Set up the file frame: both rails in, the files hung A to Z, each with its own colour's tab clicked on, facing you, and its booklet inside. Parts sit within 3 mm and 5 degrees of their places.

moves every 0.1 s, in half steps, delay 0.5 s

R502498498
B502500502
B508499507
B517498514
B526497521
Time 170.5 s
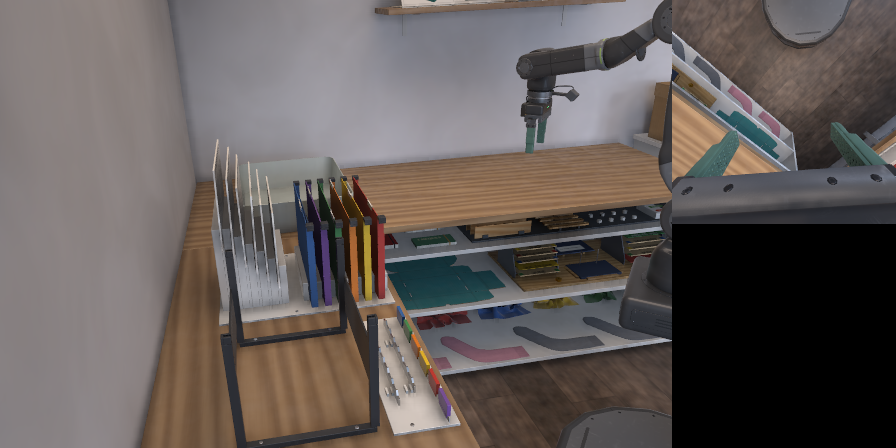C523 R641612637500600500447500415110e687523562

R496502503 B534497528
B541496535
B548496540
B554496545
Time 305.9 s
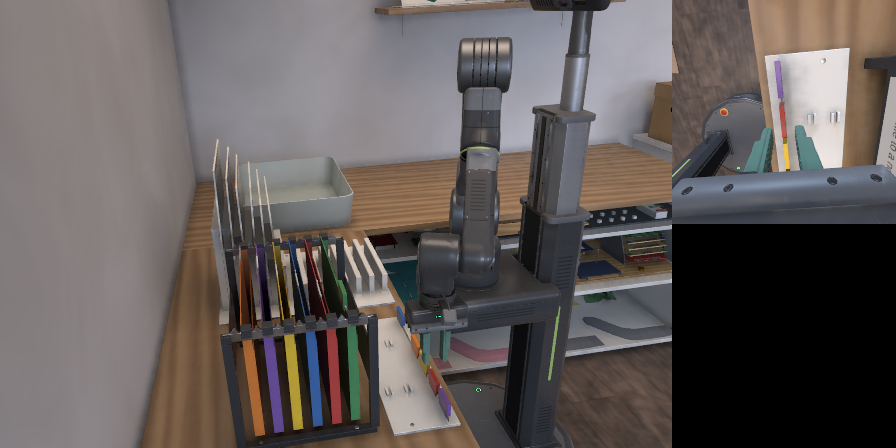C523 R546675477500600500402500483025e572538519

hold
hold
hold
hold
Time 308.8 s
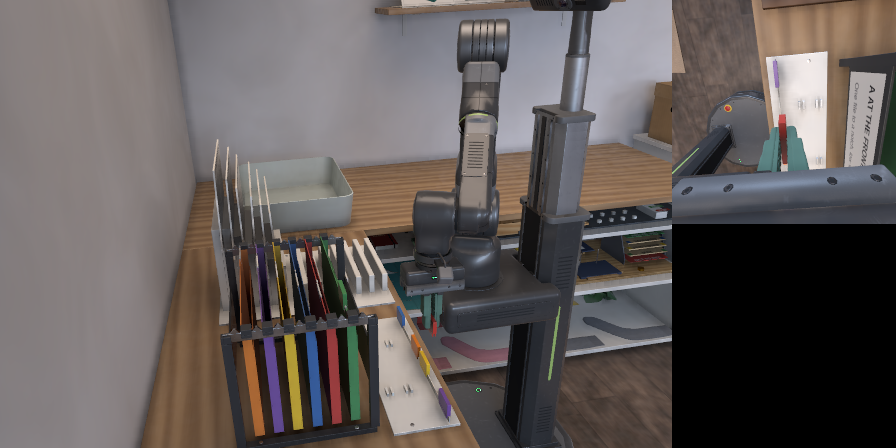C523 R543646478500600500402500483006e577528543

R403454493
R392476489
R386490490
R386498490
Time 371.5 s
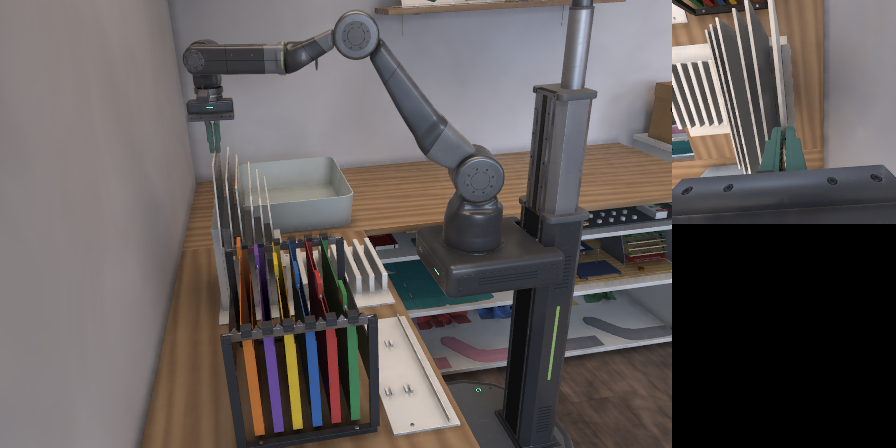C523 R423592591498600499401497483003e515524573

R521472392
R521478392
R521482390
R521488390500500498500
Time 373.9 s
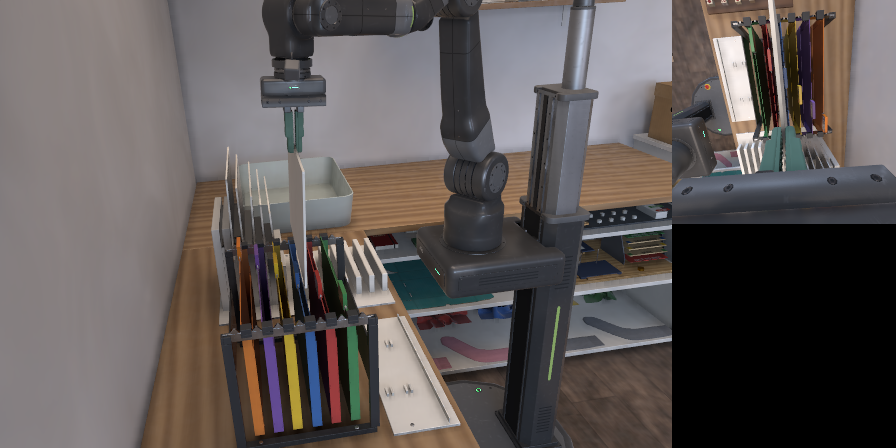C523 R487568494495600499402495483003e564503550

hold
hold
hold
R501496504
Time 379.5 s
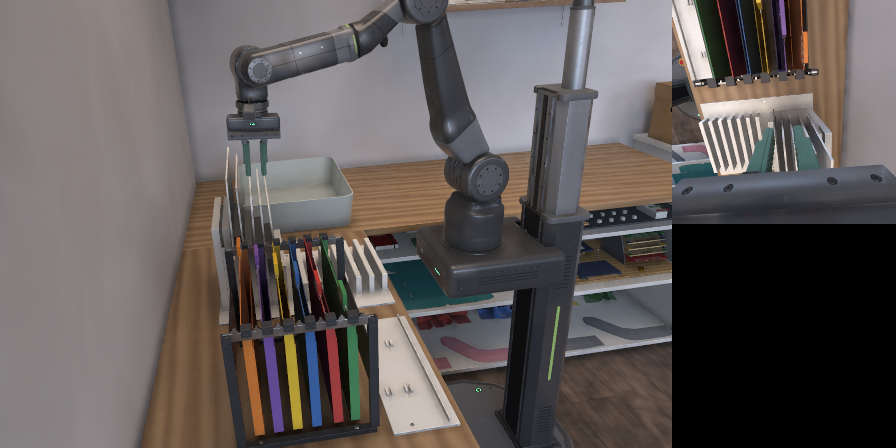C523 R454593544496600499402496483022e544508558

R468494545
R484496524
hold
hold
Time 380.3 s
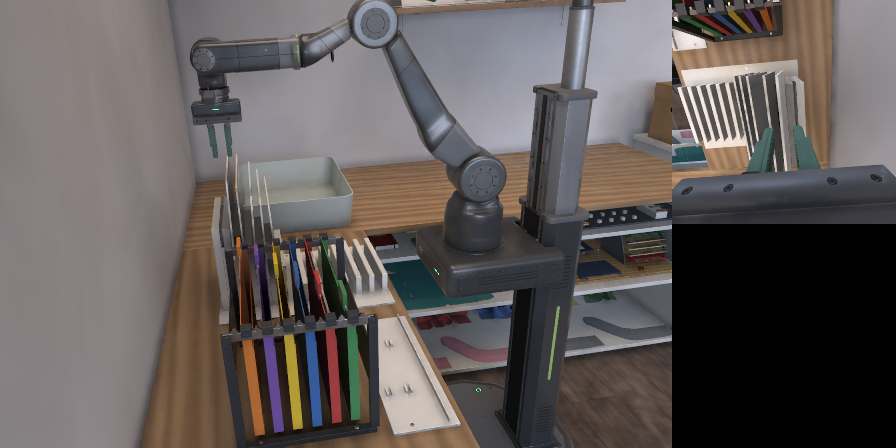C523 R431591572500600500402500483022e523518565

hold
hold
hold
R501502516
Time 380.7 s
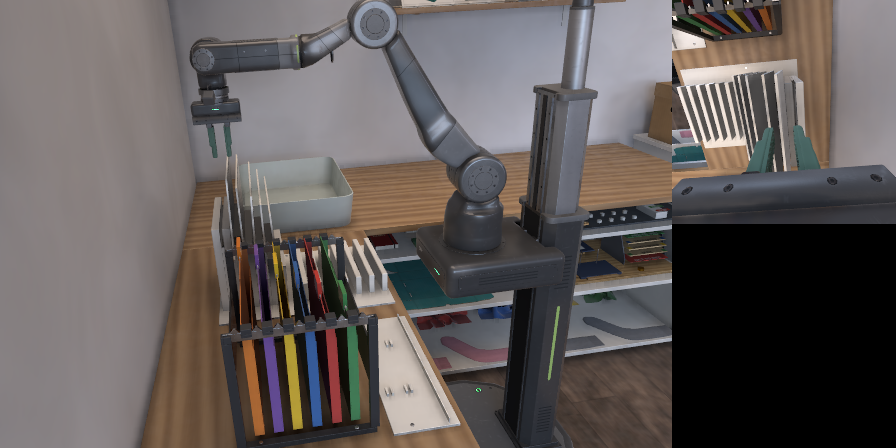C523 R431591572500600500402500483022e523518565

R501506535500500502500
R497512558499500504500
R496516570499500504500
R498530560
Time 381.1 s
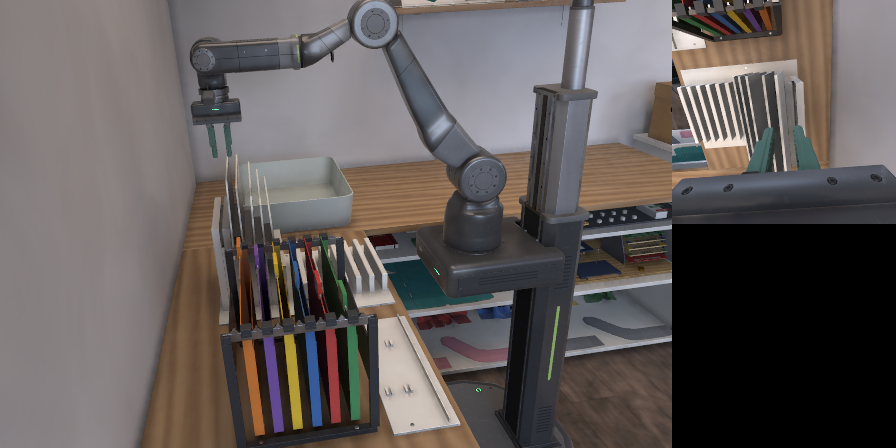C523 R431591572500600500402500483022e523518565

R499540535500500502500
R502540512
R503530504
R502516500
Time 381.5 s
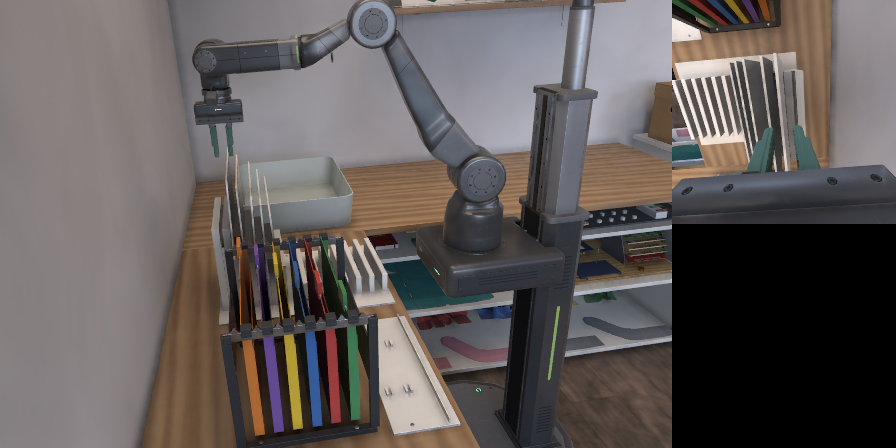C523 R431593580498600499402498483022e523518568

R502504500
hold
hold
R502498500500500500478
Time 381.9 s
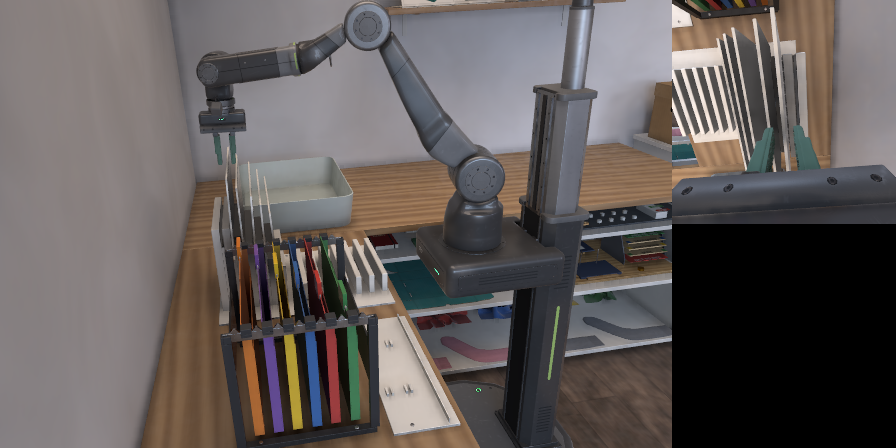C523 R430601587497600499402497483022e520520571

hold
hold
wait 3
R504486499
R504464499
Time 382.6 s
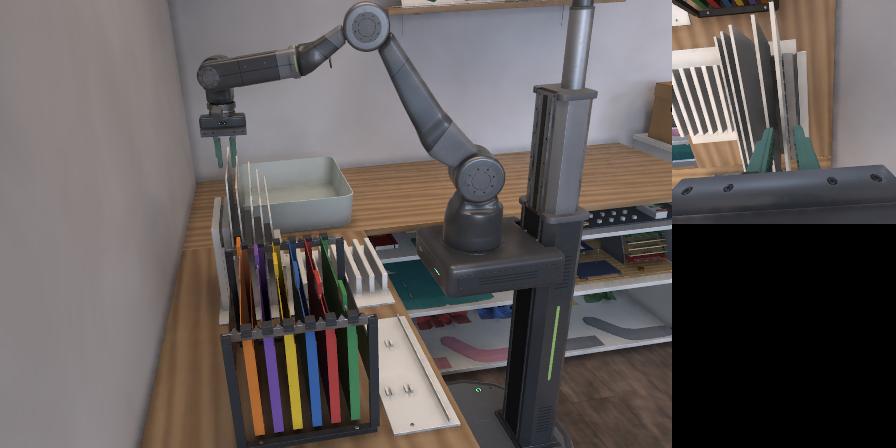C523 R430602587498600499402497483022e520520571

R503432495
R504406487
R509402464
R515418432
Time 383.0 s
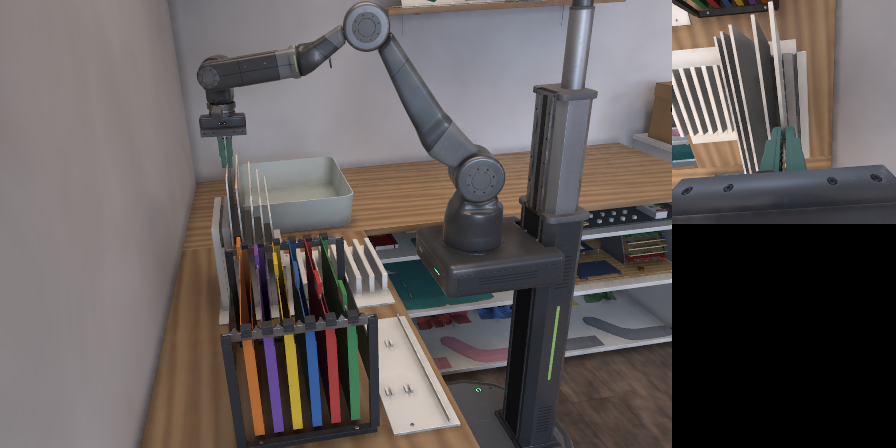C523 R430602587497600499402497483003e520520571

R518436407
R518448398
R520456394
R519462392
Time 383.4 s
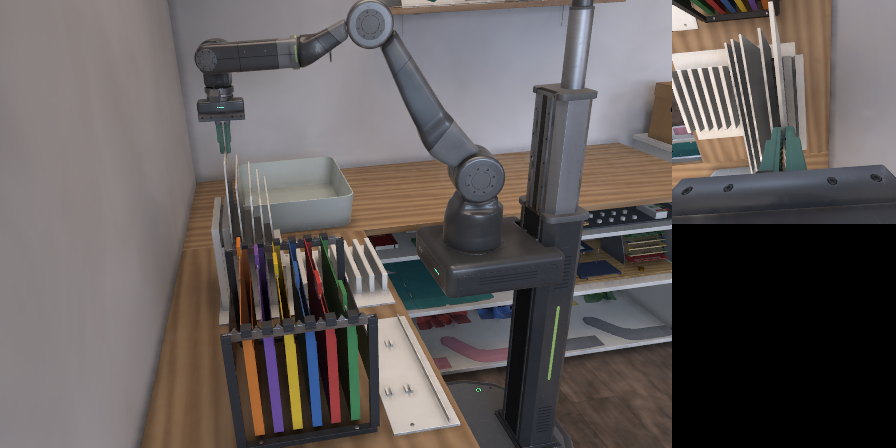C523 R430590586498600499402497483003e522519571

R521470390
R521480390500500500500
R523488389500500498500
R522492387
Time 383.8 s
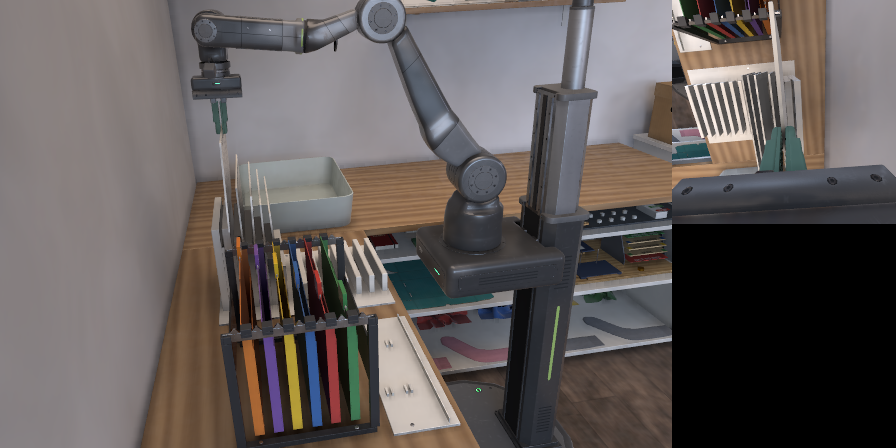C523 R434574566498600500402497483003e528515562

R522494387500500498500
R522494387
R529496390
R540496394
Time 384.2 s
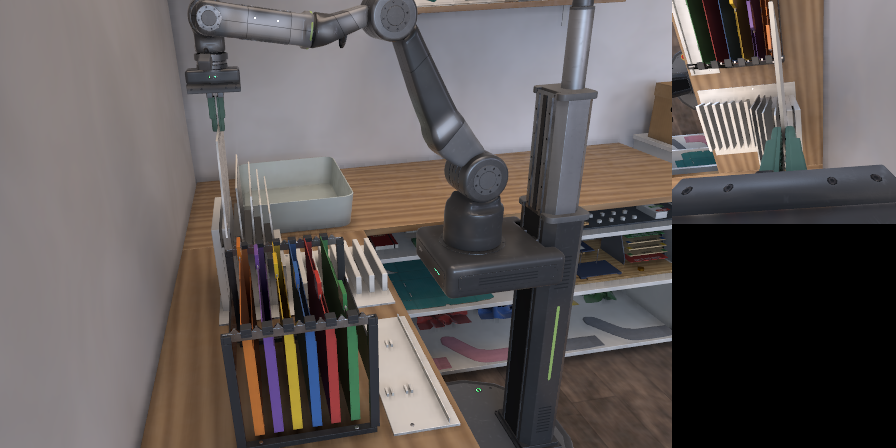C523 R437569546498600500402498483003e531514556

R554494402
R565496407499500504500
R573498414
R573498416499500504500
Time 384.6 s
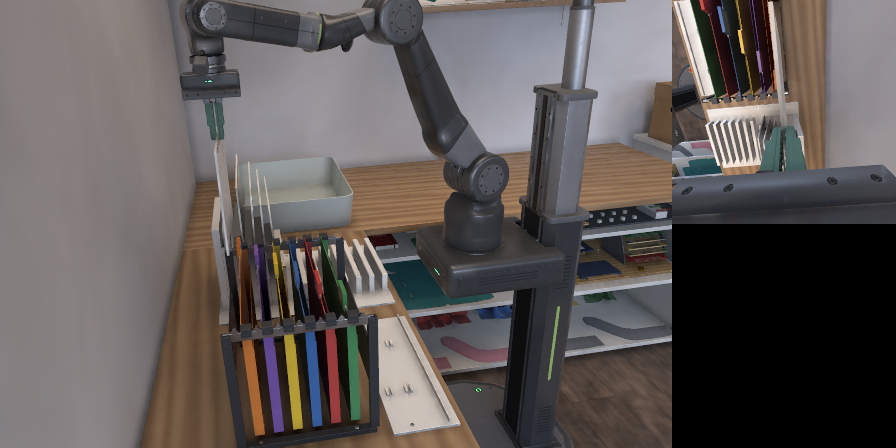C523 R442568522499600500401499483003e531516546

R565498426499500504500
R550500443499500504500
R532498467
R514498489
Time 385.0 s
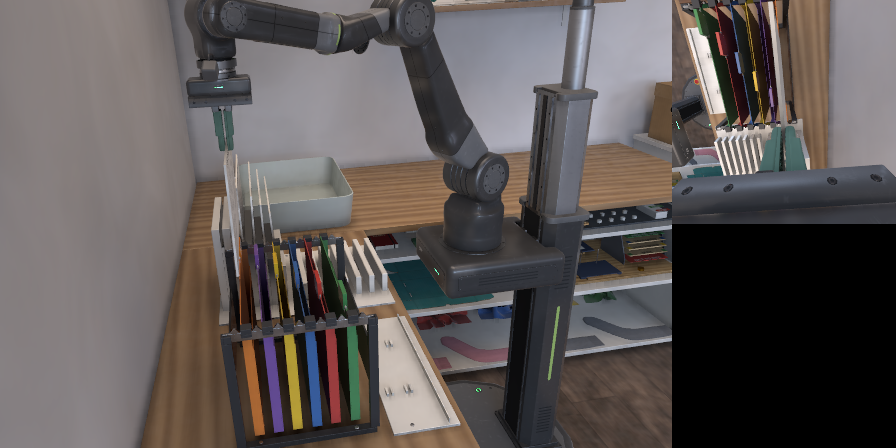C523 R452568500498600500401498483003e537515539

R506498501
hold
hold
hold
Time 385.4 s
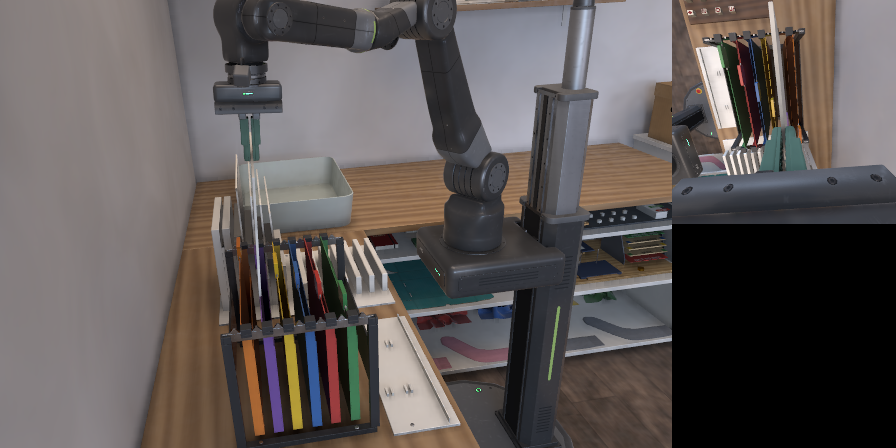C523 R466568484495600499402495483003e546513535

R501496504
R501496506
R502496508
hold
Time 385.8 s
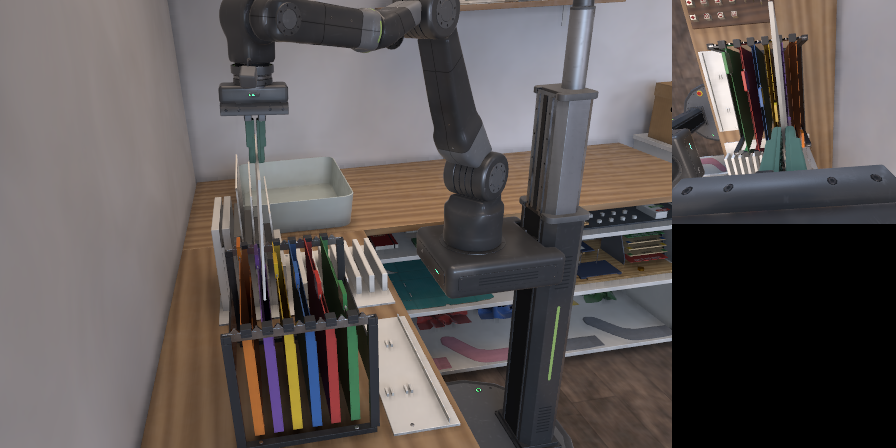C523 R467568482495600499402495483003e547513535

hold
R502498502
R502502502
R503516504
R503534504
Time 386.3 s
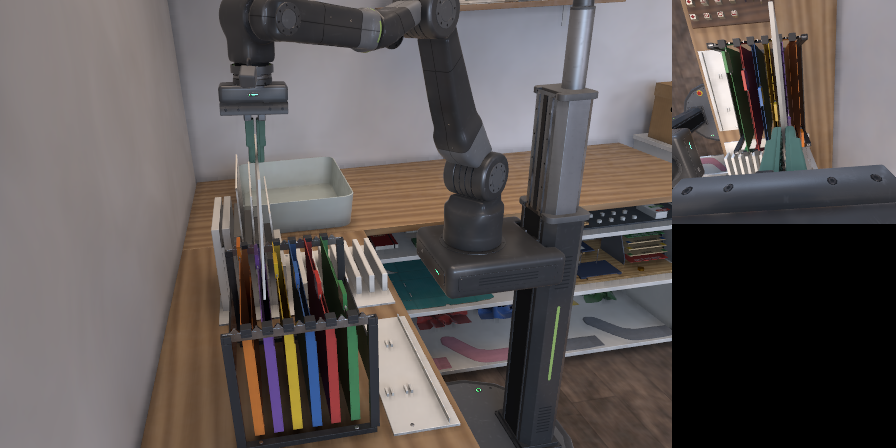C523 R467568482495600499402495483003e547512535

R500552502
R500566502
R500582502
R500594502
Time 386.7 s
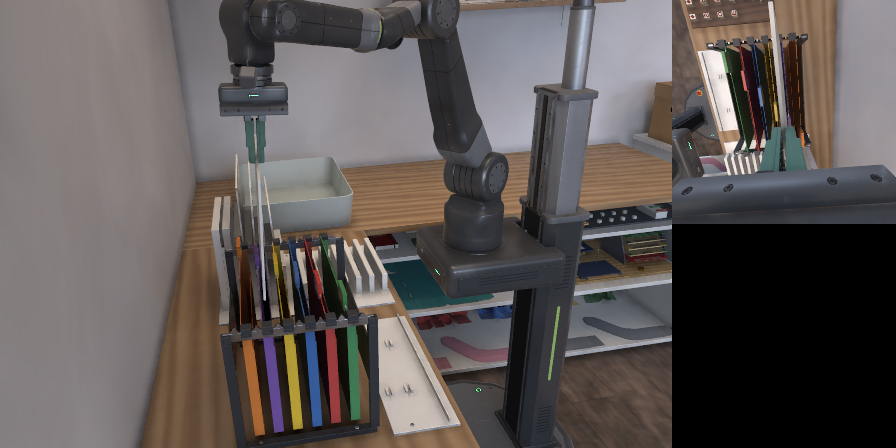C523 R467569482495600499402495483003e547512535

R500600502
R501602504
R501604504
R500602502
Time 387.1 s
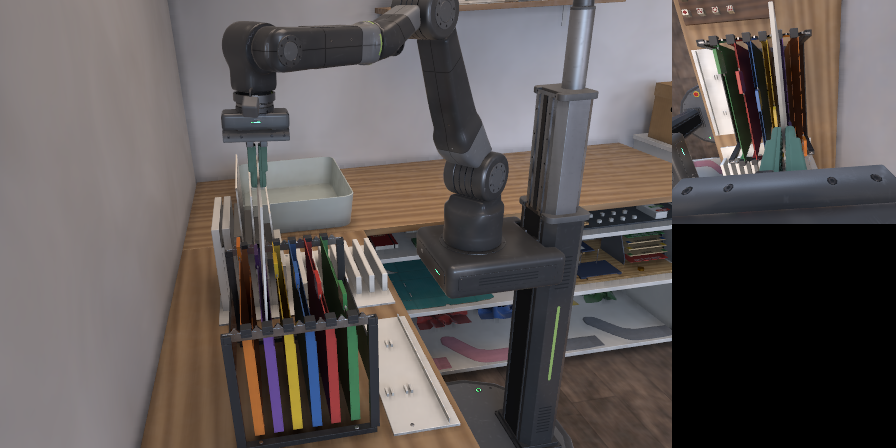C523 R467582482495600499402495483003e546513535

R500600502
R500596502
R500578502
R500558502
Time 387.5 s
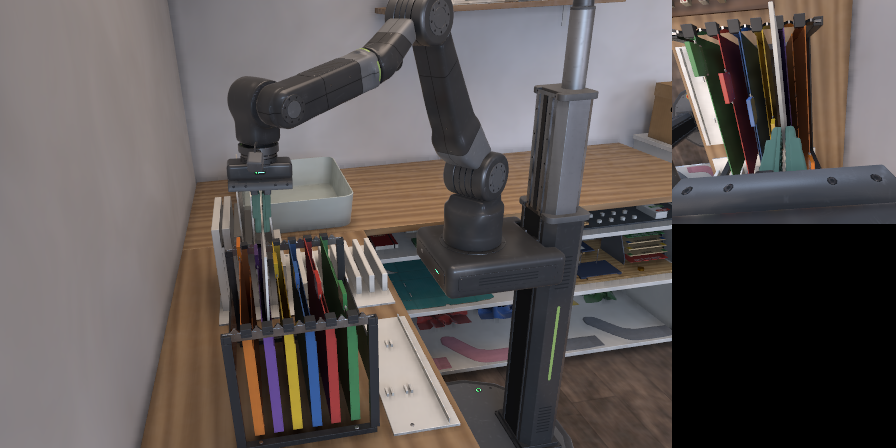C523 R466604482495600499402495483003e543515532

R503540504
R501526504
R500512502
R502504502500500500510
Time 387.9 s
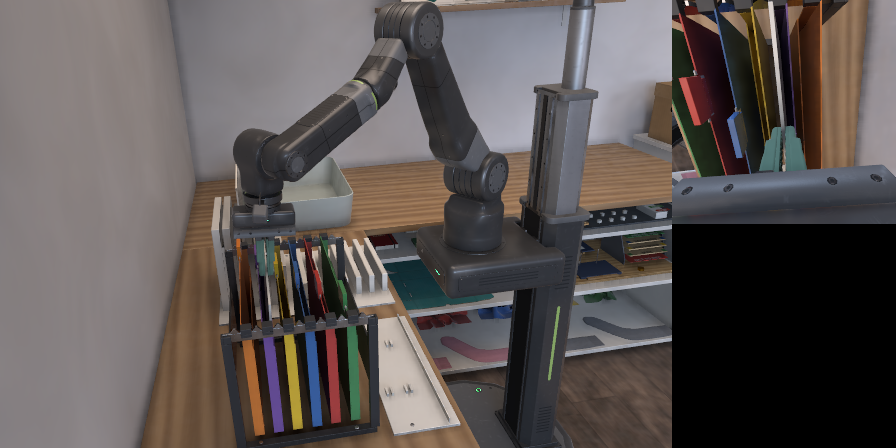C523 R466625482495600499402495483003e538520527

R502500502500500500505
hold
hold
hold
